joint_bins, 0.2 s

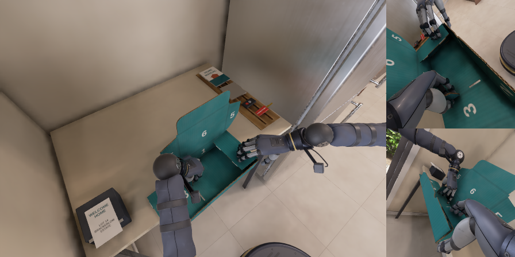R joints 39 50 -58 115 54 -34 4, 500 -82 863, 23 28 -93, 56 74 36, 86, tips 15 -4 125, 21 95 125, 3 98 125, -12 98 122, -28 98 106. L joints 45 19 -33 74 59 -88 -60, 589 131 817, 7 16 -98, -7 98 16, 0, tips 6 -36 123, 23 -49 121, 3 -50 119, -15 -115 119, -28 -104 103. Torso joints 672. Base. Camera 361 271 1474, 50 -35 -79, -59 -81 -2

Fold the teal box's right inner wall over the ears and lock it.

150 129 111 109 199 129 57 222 128 128 128 128 129 128 128 128 128 128 128 128 128 128 128 128 128 128 128 128 128 128 0 128 128 128 128 128 128 128 128 128 128 128 128 128 128 128 128 128 128 128
